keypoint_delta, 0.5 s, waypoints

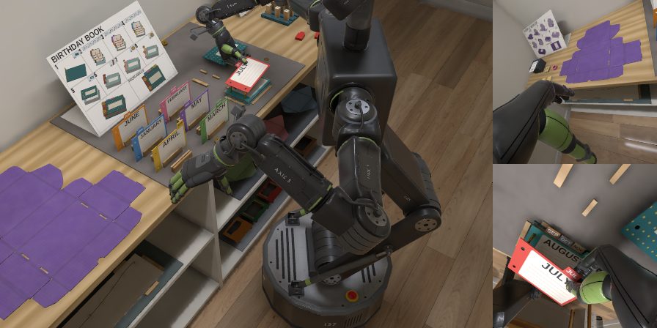R -26 1105 1554, 81 18 -56, -11 98 16, 0, tips 16 43 124, 22 54 126, 5 53 125, -13 52 121, -28 49 109. L -116 891 757, 0 100 0, 100 0 -1, 96, tips 15 12 123, 21 -106 124, 4 -106 125, -13 -107 122, -28 -104 102. Base. Camera 1990, -1 73 69, 100 2 0

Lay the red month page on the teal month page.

R501506500499500499500500500t502530484i497477489m500492496r501498500l500500500 L500500500 B500500500
